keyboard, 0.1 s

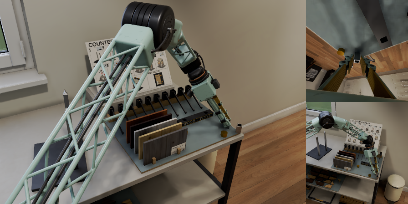R 358 759 1082, 57 81 -13, 21 0 98, 30. Base. Camera 809, 1 53 85, 100 -2 0

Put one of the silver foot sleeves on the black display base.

-
